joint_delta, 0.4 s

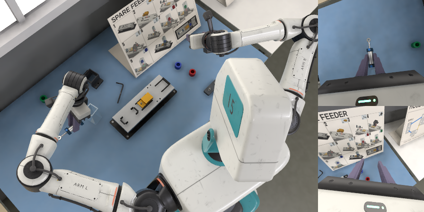R joints 113 54 -97 128 -112 93 92, 494 -255 219, 61 -22 -76, -34 -94 0, 54. L joints 101 46 -104 96 -90 100 146, 462 316 89, -10 29 -95, 99 15 -6, 20. Torso joints 305. Base. Camera 0 277 1197, 30 -24 -92, -53 -85 4

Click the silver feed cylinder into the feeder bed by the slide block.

R500500500500500500500500 L509564519607506486379480 B500500500
